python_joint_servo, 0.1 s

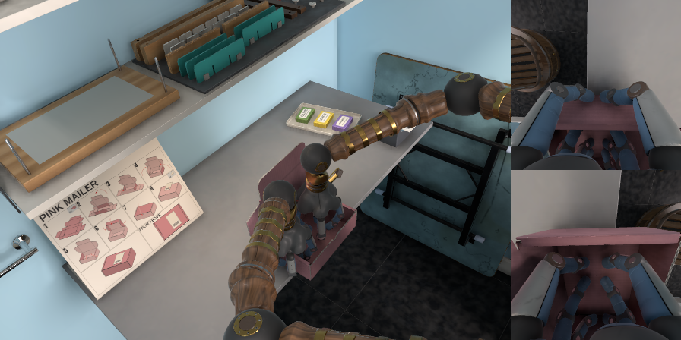R joints 26 79 -101 84 79 -78 -75, 729 -65 921, 0 0 -100, -71 70 0, 39, tips 0 -30 179, 29 0 179, -1 28 179, -29 -1 179. L joints 30 78 -101 88 79 -77 -73, 718 88 923, 0 -4 -100, 68 74 -3, 29, tips 0 23 172, 21 4 171, -3 -25 173, -25 -3 173. Torso joints 416. Base. Camera 220 593 1940, 56 -49 -67, -73 -67 -13
right.servo_j([0.450, 1.371, -1.761, 1.465, 1.382, -1.365, -1.307])
right.gripper.move(0.039)
right.move_thumb(0.000, -0.030, 0.179)
right.move_index(0.029, 0.000, 0.179)
right.move_middle(-0.001, 0.028, 0.179)
right.move_ring(-0.029, -0.001, 0.179)
left.servo_j([0.530, 1.364, -1.761, 1.536, 1.382, -1.346, -1.270])
left.gripper.move(0.029)
left.move_thumb(0.000, 0.023, 0.172)
left.move_index(0.021, 0.004, 0.171)
left.move_middle(-0.003, -0.025, 0.173)
left.move_ring(-0.025, -0.003, 0.173)
torso.move(0.416)
base.move(0.000, 0.000, 0.000)

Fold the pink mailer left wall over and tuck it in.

right.servo_j([0.448, 1.358, -1.768, 1.454, 1.378, -1.353, -1.315])
right.gripper.move(0.042)
right.move_thumb(0.000, -0.031, 0.179)
right.move_index(0.033, -0.001, 0.181)
right.move_middle(-0.004, 0.031, 0.180)
right.move_ring(-0.029, 0.000, 0.179)
left.servo_j([0.522, 1.362, -1.760, 1.528, 1.383, -1.343, -1.274])
left.gripper.move(0.028)
left.move_thumb(0.000, 0.022, 0.172)
left.move_index(0.020, 0.001, 0.171)
left.move_middle(-0.003, -0.026, 0.173)
left.move_ring(-0.026, -0.003, 0.173)
torso.move(0.415)
